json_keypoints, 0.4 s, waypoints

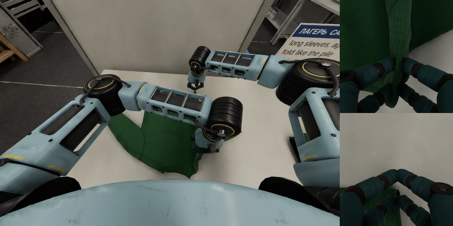R 610 -145 63, 34 -12 -93, -10 -99 9, 0, tips 19 -3 131, 19 6 132, -19 8 132, -19 -8 132. L 249 -124 93, 0 -2 -100, -8 -100 2, 0, tips 18 10 129, 19 -6 127, -19 -8 129, -19 8 129. Base. Head 0 57. Camera 124 -1 527, 54 0 -84, 0 -100 0
{"right": {"points": [569.3, -130.1, 174.9, 610.5, -135.0, 61.8, 608.5, -154.8, 63.7], "thumb": [18.6, -3.3, 131.0], "index": [18.6, 6.0, 131.7], "middle": [-18.6, 7.8, 132.3], "ring": [-18.6, -7.5, 132.2]}, "left": {"points": [249.3, -121.9, 212.7, 248.6, -134.0, 92.9, 250.3, -113.6, 92.5], "thumb": [18.0, 10.3, 129.0], "index": [18.6, -6.3, 127.5], "middle": [-18.6, -8.5, 128.6], "ring": [-18.6, 8.5, 128.5]}, "base": [0.0, 0.0, 0.000], "head": [0.000, 1.000]}

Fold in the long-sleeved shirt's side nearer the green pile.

{"right": {"points": [572.0, -87.1, 166.1, 612.9, -115.2, 56.4, 610.2, -134.2, 62.1], "thumb": [18.6, 21.5, 114.9], "index": [18.6, -30.8, 104.0], "middle": [-18.6, -31.3, 103.2], "ring": [-18.6, 30.4, 103.2]}, "left": {"points": [253.0, -86.9, 203.0, 251.3, -103.9, 83.8, 252.9, -84.0, 82.6], "thumb": [18.3, -9.6, 117.9], "index": [18.6, 19.8, 110.3], "middle": [-18.6, 20.5, 109.7], "ring": [-18.6, -20.7, 109.4]}, "base": [0.0, 0.5, 0.000], "head": [-0.004, 1.000]}
